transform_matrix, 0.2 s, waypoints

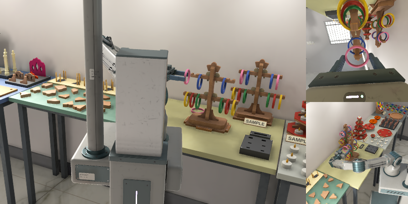R 554 -141 230, -32 -95 0, 95 -32 0, 75. Base. Camera -1018 -86 692, 93 6 -36, 8 -100 4
matrix: 0.002 0.948 -0.317 0.554 -0.001 -0.317 -0.948 -0.141 -1.000 0.002 0.000 0.230; gripper: 0.075
base: 0.000 0.000 0.000

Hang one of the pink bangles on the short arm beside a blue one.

matrix: 0.002 0.948 -0.317 0.552 0.000 -0.317 -0.948 -0.145 -1.000 0.002 -0.001 0.230; gripper: 0.071
